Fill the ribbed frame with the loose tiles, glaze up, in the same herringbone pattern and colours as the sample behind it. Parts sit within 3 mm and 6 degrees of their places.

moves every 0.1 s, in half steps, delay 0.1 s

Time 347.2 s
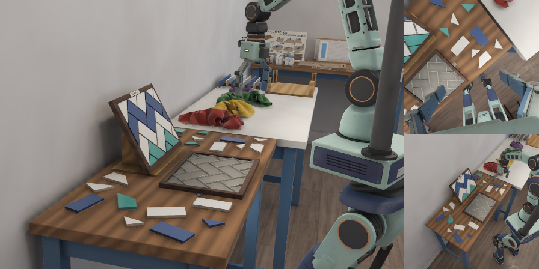C516 R548581658501600500569499573138e600471599

hold
B500502500
B501508500
B502515500
B502522500
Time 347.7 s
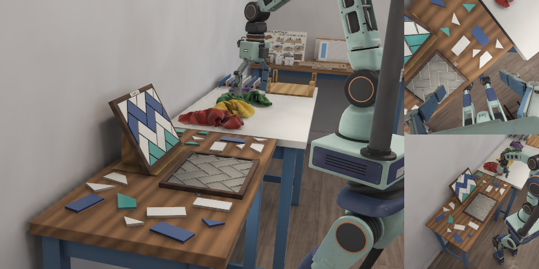C516 R546581656500600500569500573138e598471597

B502527500
B503531500
B503533500
B503532501
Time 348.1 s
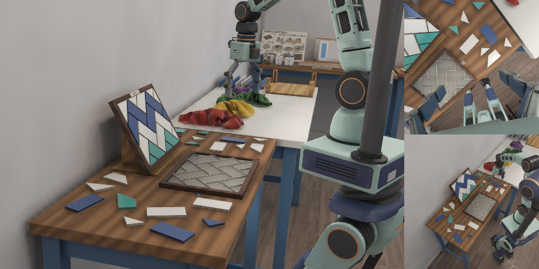C516 R534581646501600500569499573138e588471588

B503529501
B503524500
B502519500
B501512500
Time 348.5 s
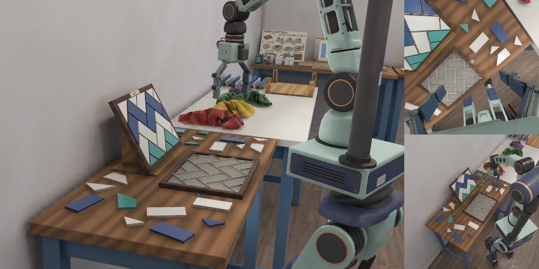C516 R527581640501600501569499573138e579471581

hold
hold
R501502503500500500460 B500500500
R501506503500502500460
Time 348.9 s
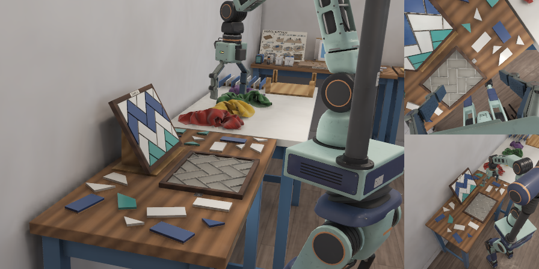C516 R527581640501600501569499573136e578471580

R504514506499506502460
R520534521499518502460
R534552538500532500460
R544568552500544500464
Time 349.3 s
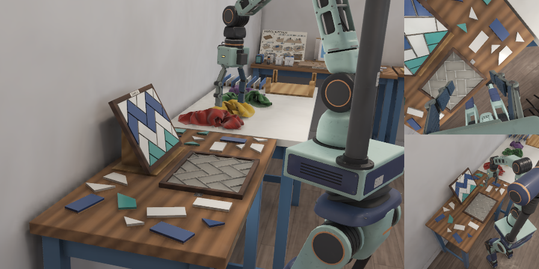C516 R530588644500600500578500563085e576473584

R549574556500548500500
R554576559500552500500
R552574561500552500500
R552578561500552500500
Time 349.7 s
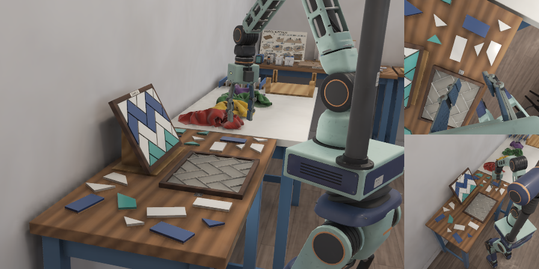C516 R541604656500600499596500529063e571479595

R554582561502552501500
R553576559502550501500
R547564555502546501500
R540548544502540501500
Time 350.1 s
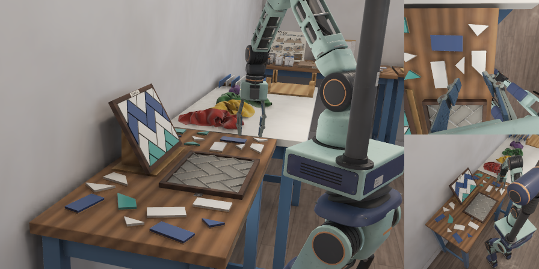C516 R553621669500600499600500492063e567488609

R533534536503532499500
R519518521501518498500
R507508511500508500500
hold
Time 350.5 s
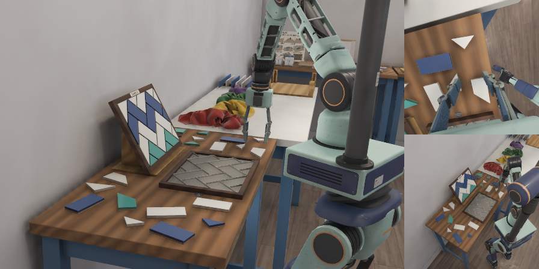C516 R557626674500600500597500475063e566493614

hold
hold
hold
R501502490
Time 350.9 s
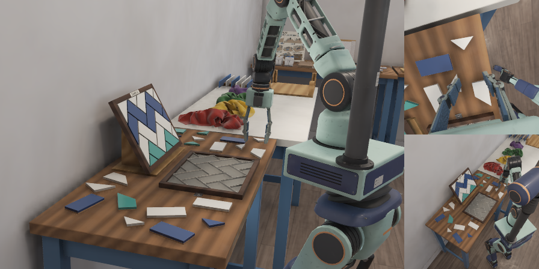C516 R558626675500600500597500475063e566493614

R501504477500502500500
R501506465502504501500
R501508456500504500500
R503508453500504500500
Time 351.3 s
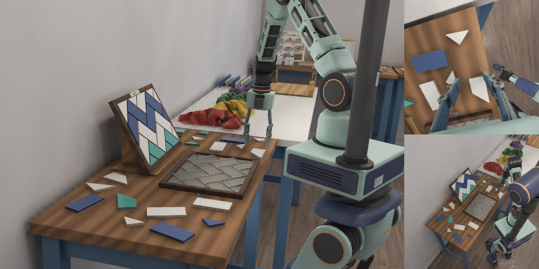C516 R558627667500600500596500473063e566490611

R501508456500504500500
R502506467
R500504481
R501510490498502499500
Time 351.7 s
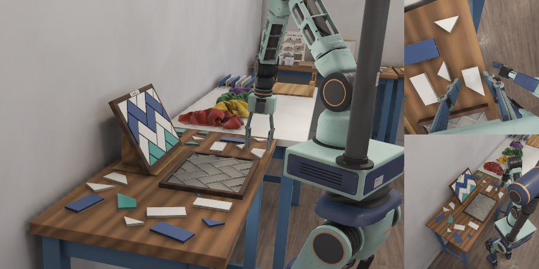C516 R558628660500600501596500471063e567488608

R501516498
R500516500
R500512500500500500480
hold
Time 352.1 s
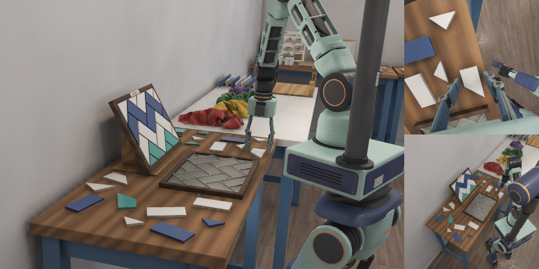C516 R558632660500600500596500470058e566489610

R500502500
hold
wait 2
R498498499500498500493
R497482497500498500504
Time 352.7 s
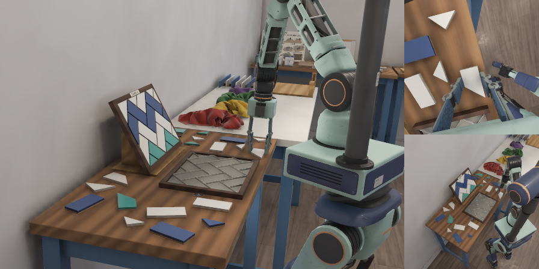C516 R558631660500600500596500471047e566489610

R494462486500496500500
R481452454500488500500
R465456419500480500500
R452470394500472500500
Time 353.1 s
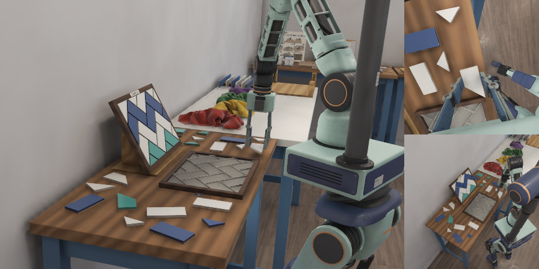C516 R554623650500600501598501479047e568482599

R446488380498468499500
R444498373498466499500
R443500370498466499500
R443498370498466499500
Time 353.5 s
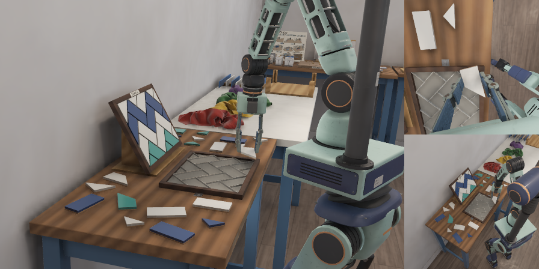C516 R542621623500600501600500504047e567476584

R442498372498466499500
R443500370498466499500
R444500373497468501500
R447500378497468501500
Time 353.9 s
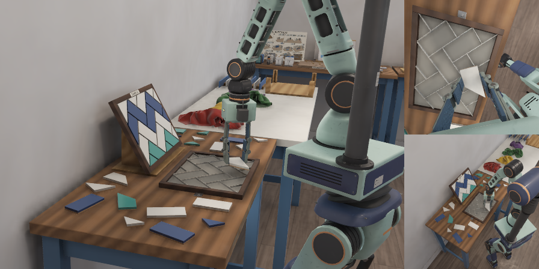C516 R529621595500600501596499530047e565474572

R447500382497468501500
R455502399497474501500
R464504423499480502500
R479508453498488499500
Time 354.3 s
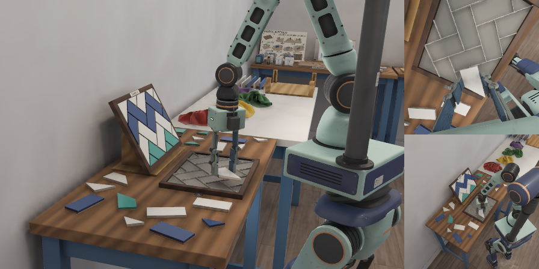C516 R519622572500600501587500549047e562475563

R490512478498494499500
R496514494
R498510499
R499506502
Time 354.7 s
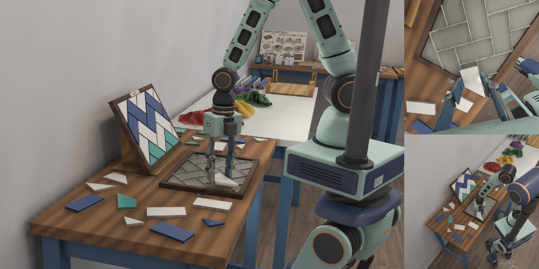C516 R518624570500600500586500551047e559477562

R499502502
hold
R500500500
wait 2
R498502508
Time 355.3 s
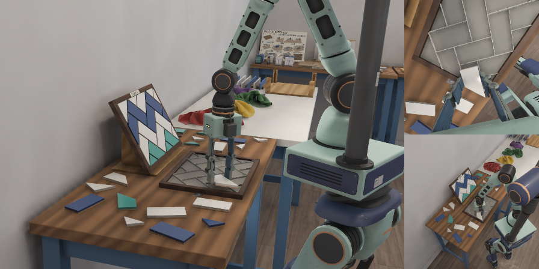C516 R518625571500600500586500550047e558477563

R496504513
R495506509
R499508502
R500510500
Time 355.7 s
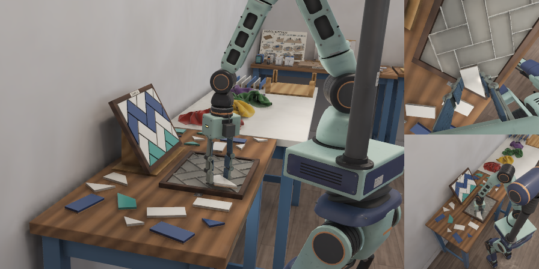C516 R518626572500600500586500550047e557478564

R500510500
R500508500
R500506500500500500510
R500502500500500500509
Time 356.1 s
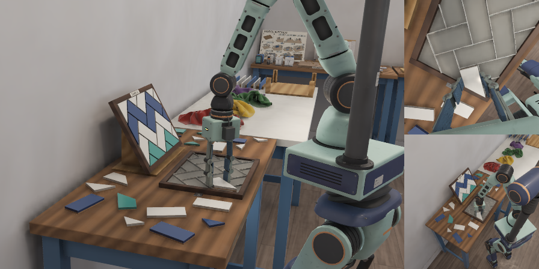C516 R517628572500600500586500550051e555479564

R500500500
hold
R500498500
R497480497
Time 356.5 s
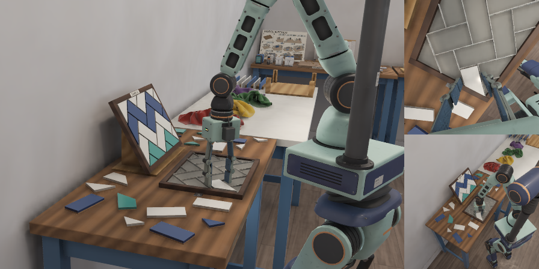C516 R517628572500600500586500550056e555479564

R491464489500498500490
R468470462500490500500
R441484435500482500500
R421496412500476500500
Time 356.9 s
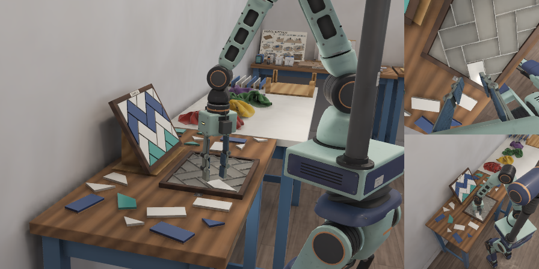C516 R508622562500600500581500558046e557477560

R412498400500472500500
R408500395500472500500
R407500397499472502500
R406500394497470501500
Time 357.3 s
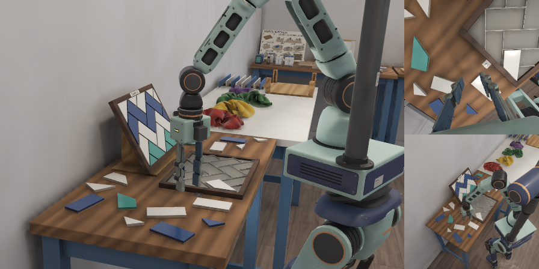C516 R488622540500600501567499574046e547485550

R407502397497470501500
R407508397499472502500
R413514405499474502500
R427516420497478501500
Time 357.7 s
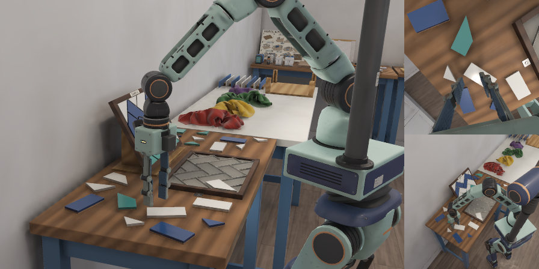C516 R471623521501600501552499585046e535497541

R442518437497482501500
R465514464499490504500
R483508482499496504500
hold
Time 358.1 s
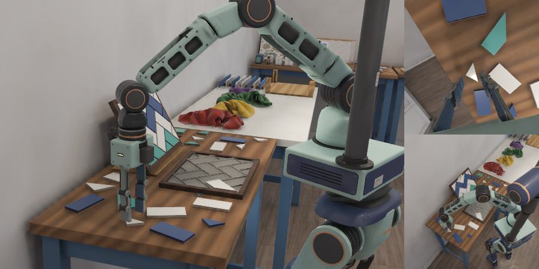C516 R462626511500600501544499590046e529506537

hold
hold
hold
hold
R494516506
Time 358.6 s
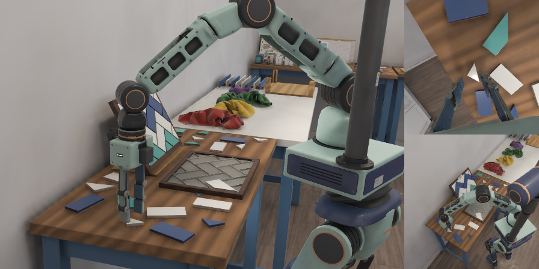C516 R462626511500600500544500590046e529505537

R490528512
R493526510
R499514504500500500480
R500506500
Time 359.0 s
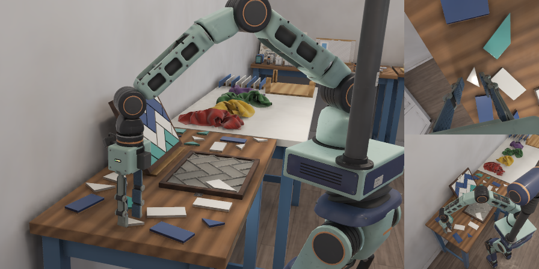C516 R461631513500600500544500590045e527509538

hold
hold
hold
hold
R502498501500500500494
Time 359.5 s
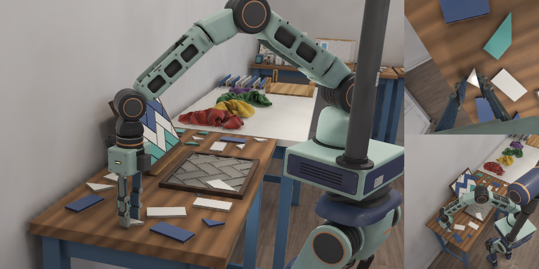C516 R461631513500600500544500590031e527509537

R503480505500498500500
R504462514500492500500
R513454544500474500500
R525458579500456500500
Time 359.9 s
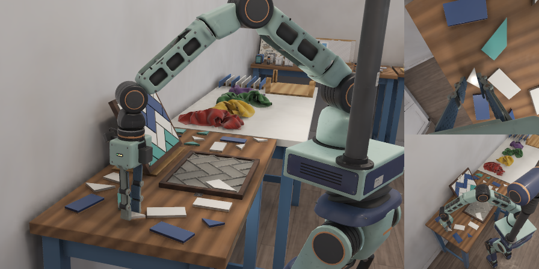C516 R462625517499600500536500593030e530503541

R534472603498440499500
R539488620500430500500
R541498627501428498500
R540498624501428498500
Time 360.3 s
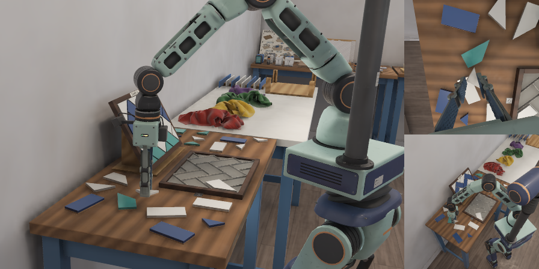C516 R470621542499600499487501599030e535494559

R540500624502428501500
R541500627502426501500
R540500624501426498500
R538500624501428498500
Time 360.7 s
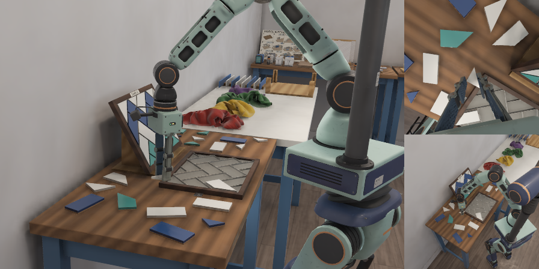C516 R479621570500600500437500577030e542490578

R539500622500430500500
R538500617502432501500
R532500598502442501500
R523504572502456501500
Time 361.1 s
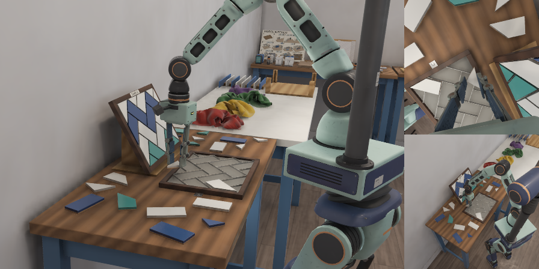C516 R487621594500600500408500538030e550489593

R513510544500472500500
R508514521500486500500
R501512509
R500508500
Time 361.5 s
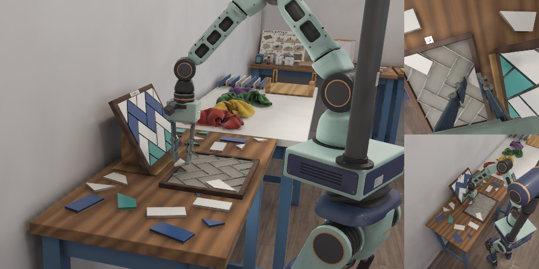C516 R489623601500600499403500525030e551491598

R501506498
hold
R500502500
hold
hold
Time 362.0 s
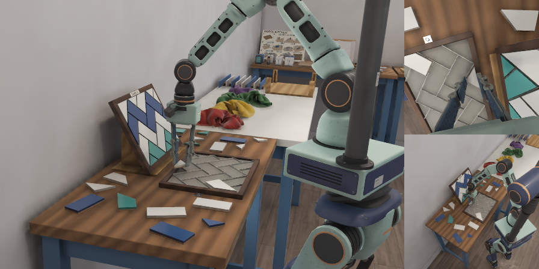C516 R489624600500600500403500525030e551491598

hold
R502506501
R504512501
R502514501
R500514500
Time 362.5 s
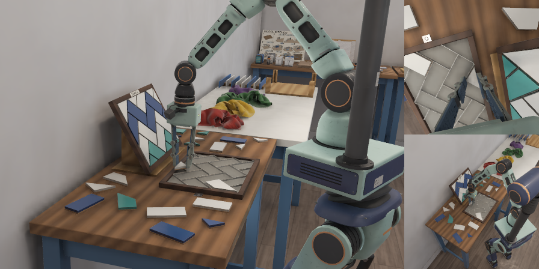C516 R490626601500600500403500525030e550492599

R500512500
R500508500500500500510
R500504500500500500509
hold
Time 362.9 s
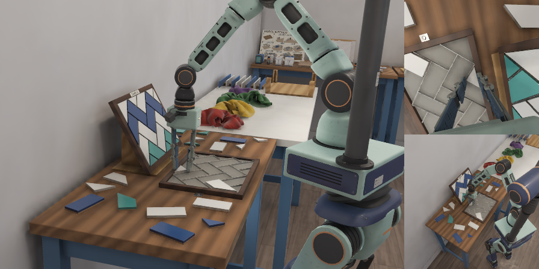C516 R490628601500600500403500526041e549493599

hold
R500496500
R497480495500502500500
R492466487500508500522
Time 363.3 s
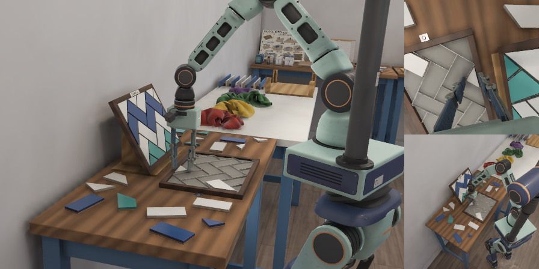C516 R490627600500600500403500526040e550492598

R475468460500526500500
R455480431501544498500
R438492413501558498500
R424498409500568500500
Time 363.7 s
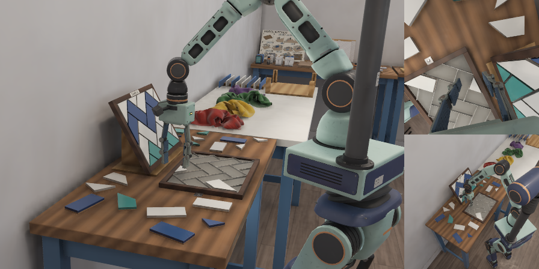C516 R481622588500600500415500553062e545491589

R412500413500572500500
R405500423500572500500
R397502435500572500500
R393504447500572500500
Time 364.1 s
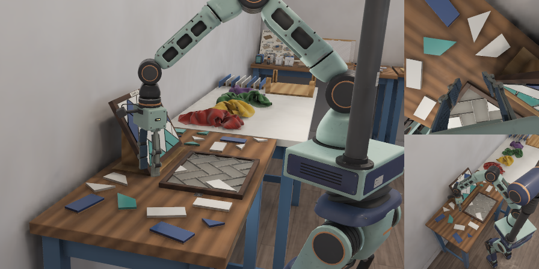C516 R460622571501600500455500589062e531500576

R389510458499568502500
R386516468499566502500
R403520482499556502500
R423518492499542502500
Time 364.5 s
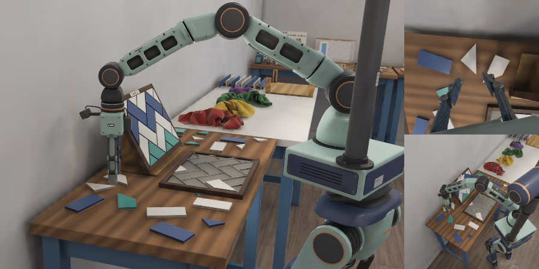C516 R435625563501600500505500600062e518520566

R449512496499528504500
R475508500499514502500
R491504501
R495502503501500503500
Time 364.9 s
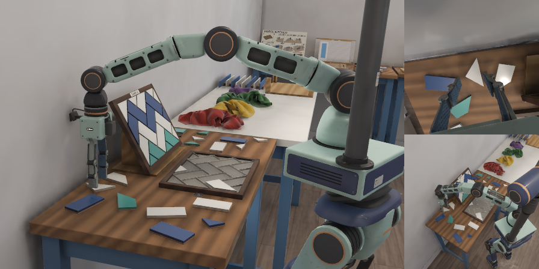C516 R430627562501600500515500599062e514530565

R499500502
hold
hold
hold
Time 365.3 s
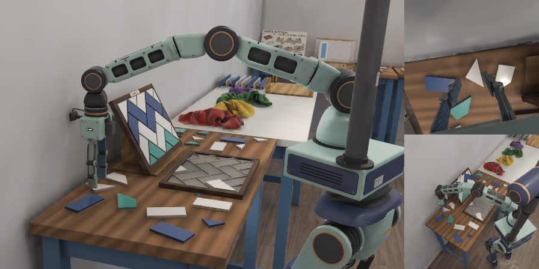C516 R430627563500600500515500599062e514530565

R496514505
R495526509
R498526508
R499514504500500500480
